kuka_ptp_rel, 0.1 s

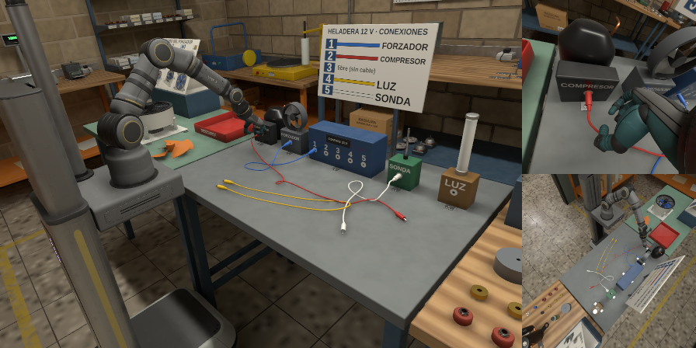R joints -15 38 -17 96 15 19 37, 588 28 62, 2 37 -93, 76 -60 -23, 13, tips 14 22 90, 14 57 91, 6 36 63. Torso joints 554. Base. Camera -271 -1021 573, 57 68 -46, 73 -67 -9

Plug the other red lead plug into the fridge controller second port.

PTP_REL {A1 5.25, A2 0.10, A3 4.92, A4 -0.66, A5 0.21, A6 1.21, A7 -7.64}
GRIP(12.8)
